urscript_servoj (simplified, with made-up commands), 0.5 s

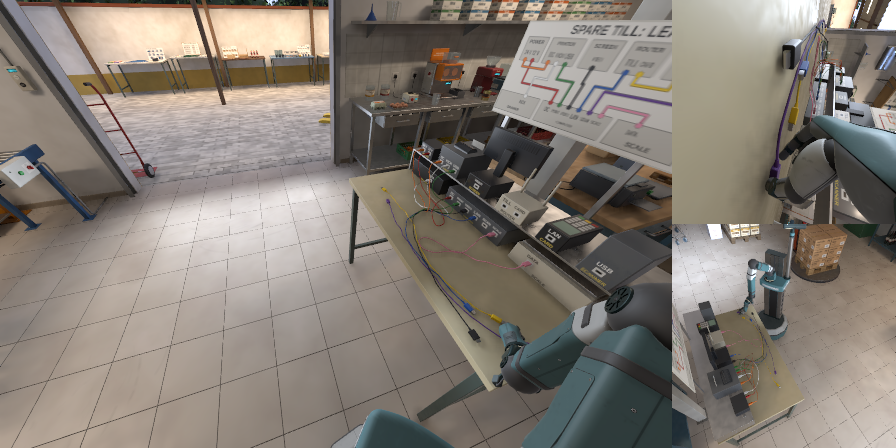R joints 12 46 131 -60 -65, 561 -134 11, 46 -66 -60, 83 56 2, 18, tips 14 24 124, 15 70 126, 6 43 74. Torso joints 657. Base. Head 32 42. Camera 11 218 766, 63 40 -67, 54 -84 0
servoj([0.2152, 0.8068, 2.2873, -1.0385, -1.1390])
rq_move(207)
set_thumb([0.014, 0.024, 0.124])
set_index([0.015, 0.070, 0.126])
set_middle([0.006, 0.043, 0.074])
set_torso([0.657])
set_base([0.000, 0.000, 0.0000])
set_head([0.5646, 0.7338])

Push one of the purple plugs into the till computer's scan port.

servoj([0.2396, 0.7140, 2.2354, -0.7340, -0.8546])
rq_move(209)
set_thumb([0.015, 0.024, 0.125])
set_base([0.000, 0.000, 0.0003])
